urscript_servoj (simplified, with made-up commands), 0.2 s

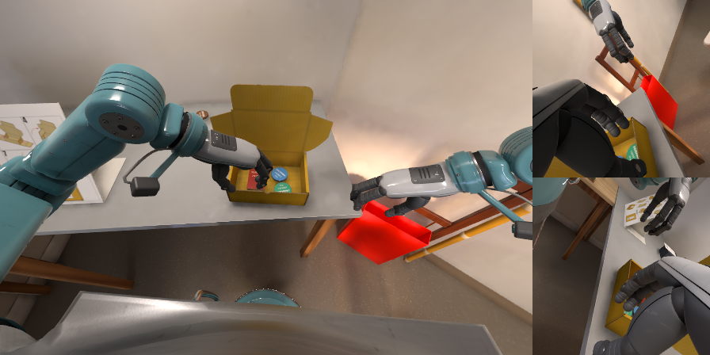R joints 26 70 -17 135 100 -68 -32, 336 -209 192, 2 10 -99, 17 98 11, 51, tips 15 14 124, 21 80 125, 4 80 125. L joints 63 40 -48 136 75 -80 9, 350 62 230, 2 -7 -100, -27 96 -7, 41, tips 15 -19 124, 21 -75 125, 4 -75 125. Torso joints 288. Base. Head 4 55. Camera 147 5 552, 57 4 -82, 7 -100 0
right: servoj([0.4597, 1.2161, -0.2966, 2.3487, 1.7435, -1.1848, -0.5648])
right: rq_move(118)
right: set_thumb([0.015, 0.014, 0.124])
right: set_index([0.021, 0.080, 0.125])
right: set_middle([0.004, 0.080, 0.125])
left: servoj([1.0920, 0.6910, -0.8376, 2.3801, 1.3157, -1.4018, 0.1614])
left: rq_move(146)
left: set_thumb([0.015, -0.019, 0.124])
left: set_index([0.021, -0.075, 0.125])
left: set_middle([0.004, -0.075, 0.125])
set_torso([0.288])
set_base([0.000, 0.000, 0.0000])
set_head([0.0692, 0.9612])

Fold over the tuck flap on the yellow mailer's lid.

right: servoj([0.4598, 1.2163, -0.2965, 2.3500, 1.7429, -1.1845, -0.5635])
left: servoj([1.0916, 0.6919, -0.8371, 2.3814, 1.3160, -1.4015, 0.1618])
left: rq_move(145)
left: set_thumb([0.015, -0.018, 0.124])
left: set_middle([0.004, -0.074, 0.124])
set_base([0.000, 0.000, -0.0001])
